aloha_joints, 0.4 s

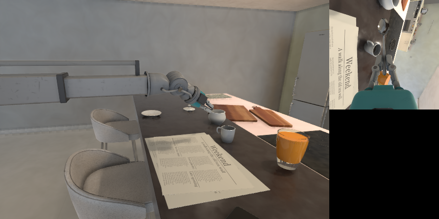R joints -57 216 216 19 -36 -116, 596 919 143, 27 78 -56, 14 54 83, 7. Torso joints 843. Camera 933 260 339, -63 73 -27, 75 66 1
[-0.999, 0.216, 0.216, 0.336, -0.634, -2.030, 0.10, 0.843]

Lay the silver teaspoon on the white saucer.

[-1.048, 0.208, 0.208, 0.489, -0.756, -1.984, 0.00, 0.843]
